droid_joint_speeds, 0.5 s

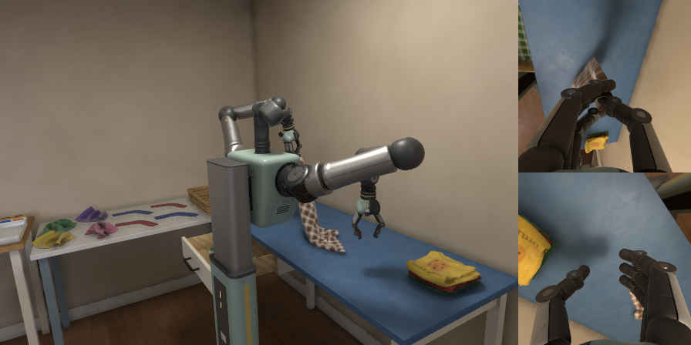R joints 132 60 -124 141 -76 15 32, 360 -272 1022, 0 0 -100, -70 72 0, 44, tips 0 -32 145, 23 30 147, 0 30 147, -23 30 147. L joints 166 51 -130 118 -84 35 -34, 455 307 1265, 27 -1 -96, 96 0 27, 0, tips 0 -1 140, 23 6 141, 0 -13 149, -23 4 142. Torso joints 752. Base. Camera -656 -1152 1559, 50 84 -21, 85 -52 -5

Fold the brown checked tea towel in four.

[0.00, 0.00, 0.00, 0.00, 0.00, 0.00, 0.00, 0.64, 0.000, 0.000, 0.000, 0.000, 0.000, 0.000, 0.000, 0.000, 0.000, 0.000, 0.000, 0.000, 0.08, 0.14, -0.30, 0.02, 0.00, -0.06, -0.22, 1.00, 0.000, 0.000, 0.000, 0.000, 0.000, 0.000, 0.000, 0.000, 0.000, 0.000, 0.000, 0.000, 0.001, 0.000, 0.000, 0.000]
